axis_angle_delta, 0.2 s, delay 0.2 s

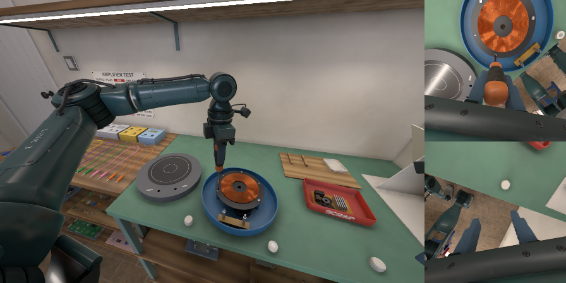R 367 -310 175, -1 -1 -100, 64 -77 0, 54. L 456 139 211, 0 1 -100, -81 -58 0, 29. Base. Camera 113 32 480, 80 30 -51, 35 -94 0

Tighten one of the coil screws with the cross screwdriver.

right position: 0.0 0.0 0.0
left position: 0.2 -0.1 -0.4; rotation: 0.00 0.01 -1.00 55.3; gripper: 0.0
base: 0.0 0.0 0.0
